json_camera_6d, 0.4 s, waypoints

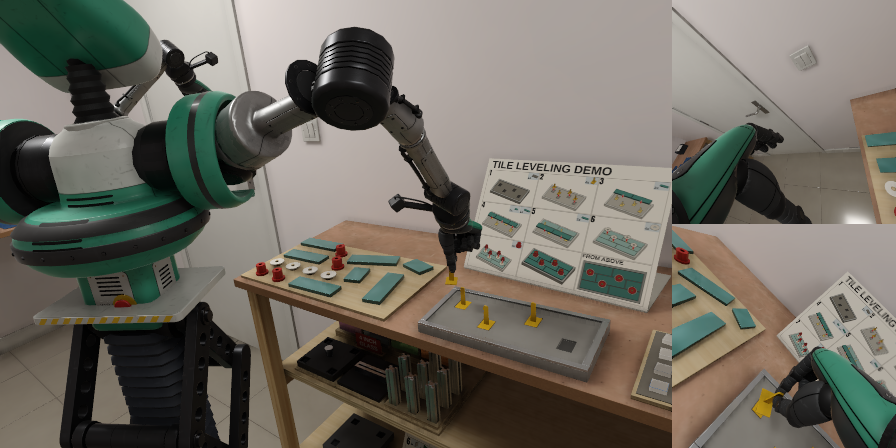R 251 87 981, 12 92 37, 42 -39 82, 0, tips 16 39 124, 17 52 125, 6 45 63, -10 43 56, -22 42 51. L -361 -287 1322, 14 94 33, -18 35 -92, 96, tips 15 12 123, 21 -106 124, 4 -106 125, -13 -107 122, -28 -104 102. Base. Camera 1412, -13 -93 -33
{"right": {"position": [0.251, 0.087, 0.981], "rotation": [-0.899, -0.056, 0.434, 0.420, -0.387, 0.821], "gripper": 0.000, "thumb": [0.016, 0.039, 0.124], "index": [0.017, 0.052, 0.125], "middle": [0.006, 0.045, 0.063], "ring": [-0.010, 0.043, 0.056], "little": [-0.022, 0.042, 0.051]}, "left": {"position": [-0.361, -0.287, 1.322], "rotation": [0.975, -0.066, -0.214, -0.179, 0.348, -0.920], "gripper": 0.096, "thumb": [0.015, 0.012, 0.123], "index": [0.021, -0.106, 0.124], "middle": [0.004, -0.106, 0.125], "ring": [-0.013, -0.107, 0.122], "little": [-0.028, -0.104, 0.102]}, "base": [0.000, 0.000, 0.000]}

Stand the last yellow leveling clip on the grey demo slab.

{"right": {"position": [0.321, 0.105, 0.903], "rotation": [-0.808, -0.138, 0.573, 0.580, -0.367, 0.728], "gripper": 0.000, "thumb": [0.018, 0.049, 0.120], "index": [0.018, 0.043, 0.122], "middle": [0.006, 0.045, 0.063], "ring": [-0.010, 0.042, 0.056], "little": [-0.022, 0.042, 0.051]}, "left": {"position": [-0.361, -0.287, 1.323], "rotation": [0.975, -0.066, -0.214, -0.179, 0.348, -0.920], "gripper": 0.096, "thumb": [0.015, 0.012, 0.123], "index": [0.021, -0.106, 0.124], "middle": [0.004, -0.106, 0.125], "ring": [-0.013, -0.107, 0.122], "little": [-0.028, -0.104, 0.102]}, "base": [0.000, 0.000, 0.000]}
